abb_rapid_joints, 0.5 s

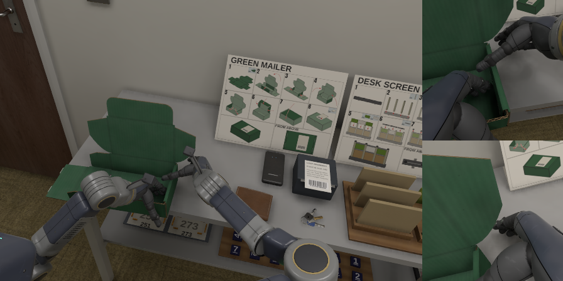R joints 53 97 -103 92 67 -26 104, 620 -156 797, 27 71 -65, 90 -42 -9, 96, tips 35 -21 119, 21 104 125, 4 106 126, -12 107 122, -28 105 102. L joints -13 48 -32 93 14 -93 67, 493 -122 782, -3 -50 -86, -99 -8 9, 96, tips 15 12 123, 21 -103 125, 4 -106 126, -13 -106 122, -28 -104 102. Torso joints 341. Base. Camera -58 -279 1568, 73 4 -68, 12 -99 6
T_ROB_R: MoveAbsJ [52.9,96.6,-103.3,92.4,66.6,-25.9,103.6], vmax, fine, tool0;
T_ROB_R: g_MoveTo 96.0;
T_ROB_R: Set_thumb [35.1,-21.0,118.8];
T_ROB_R: Set_index [21.4,104.1,124.8];
T_ROB_R: Set_middle [3.7,106.1,125.7];
T_ROB_R: Set_ring [-12.5,107.2,121.6];
T_ROB_R: Set_little [-27.7,104.8,101.9];
T_ROB_L: MoveAbsJ [-13.5,48.0,-31.7,93.4,14.2,-93.2,67.4], vmax, fine, tool0;
T_ROB_L: g_MoveTo 96.0;
T_ROB_L: Set_thumb [14.7,12.4,122.7];
T_ROB_L: Set_index [21.1,-103.2,125.1];
T_ROB_L: Set_middle [4.5,-106.0,125.8];
T_ROB_L: Set_ring [-12.6,-106.2,121.5];
T_ROB_L: Set_little [-28.0,-104.3,102.2];
Set_torso [340.9];
Set_base [0.0,0.0,0.0];

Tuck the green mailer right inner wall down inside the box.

T_ROB_R: MoveAbsJ [52.7,91.6,-104.1,92.5,59.1,-26.8,108.9], vmax, fine, tool0;
T_ROB_R: g_MoveTo 95.8;
T_ROB_R: Set_thumb [-7.4,7.2,122.8];
T_ROB_R: Set_index [21.4,105.5,124.3];
T_ROB_R: Set_middle [3.7,106.3,125.7];
T_ROB_R: Set_ring [-12.4,107.2,121.6];
T_ROB_R: Set_little [-27.6,104.8,102.1];
T_ROB_L: MoveAbsJ [-13.7,48.2,-31.4,92.3,15.0,-93.3,67.4], vmax, fine, tool0;
T_ROB_L: g_MoveTo 95.6;
T_ROB_L: Set_thumb [14.7,12.6,122.7];
T_ROB_L: Set_index [21.2,-104.6,124.4];
T_ROB_L: Set_ring [-13.5,-100.5,124.0];
T_ROB_L: Set_little [-28.3,-104.0,102.5];
Set_torso [339.0];
